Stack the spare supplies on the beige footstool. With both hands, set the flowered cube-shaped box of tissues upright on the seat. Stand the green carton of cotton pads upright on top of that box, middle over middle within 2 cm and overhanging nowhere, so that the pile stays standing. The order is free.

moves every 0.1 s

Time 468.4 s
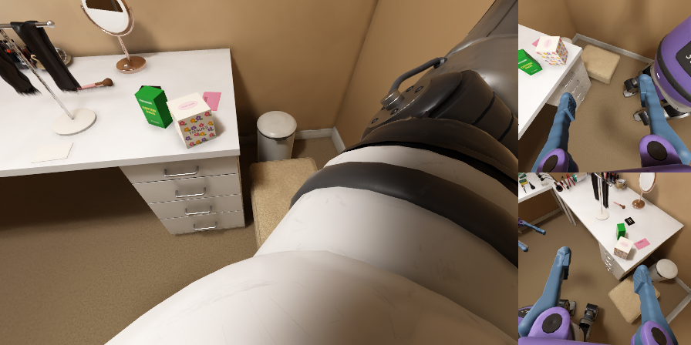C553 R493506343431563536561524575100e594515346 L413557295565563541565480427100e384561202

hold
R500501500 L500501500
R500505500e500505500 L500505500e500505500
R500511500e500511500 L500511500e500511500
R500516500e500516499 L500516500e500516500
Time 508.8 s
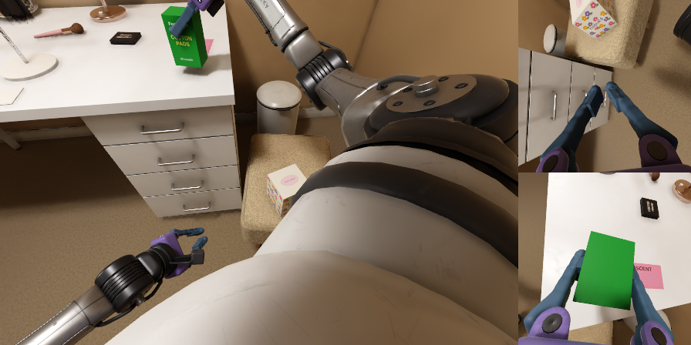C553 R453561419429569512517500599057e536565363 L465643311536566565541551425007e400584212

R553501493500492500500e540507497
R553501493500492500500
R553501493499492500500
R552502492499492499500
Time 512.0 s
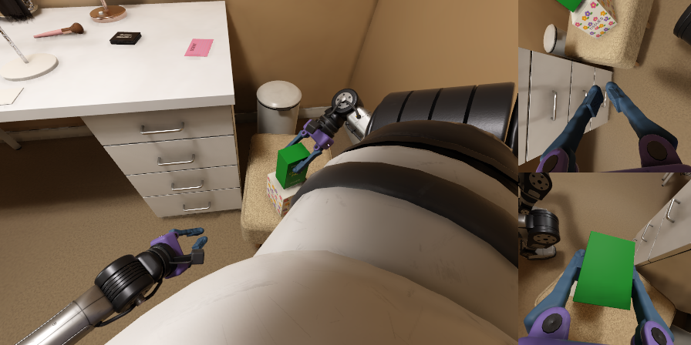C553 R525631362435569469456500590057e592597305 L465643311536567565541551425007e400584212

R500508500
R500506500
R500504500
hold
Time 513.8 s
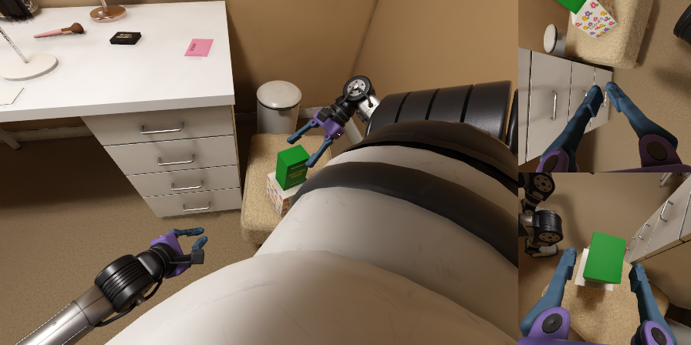C553 R532622365435569469457500590086e595593307 L465643311536566565541551425007e400584212

R518460509e522472512
R518458509e520471512
R516463508e516475510
R512474506e513479508
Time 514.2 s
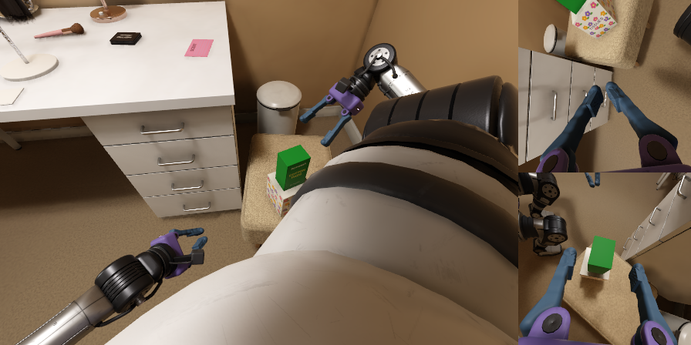C553 R539605369435570469457500590086e603582312 L465643311536566565541551425007e400584212

R507485503e509484505
hold
R500499500
hold
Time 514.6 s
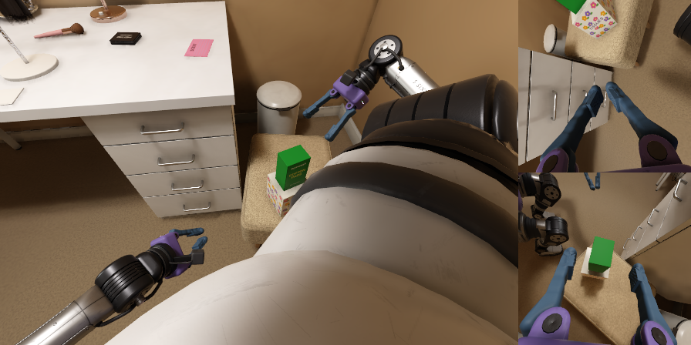C553 R540603369435569469457500590086e606578313 L465643311536566565541551425007e400584212

R500500500
hold
hold
hold
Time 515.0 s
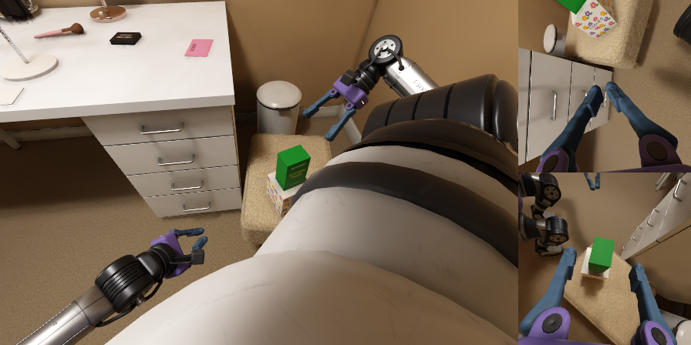C553 R540603369435569469456500590086e606578313 L465643311536566565541551425007e400584212

hold
hold
hold
hold
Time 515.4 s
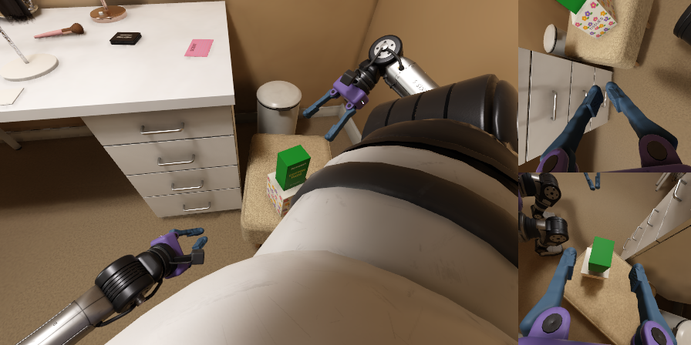C553 R540603369435569469456500590086e606578313 L465643311536566565541551425007e400584212

done
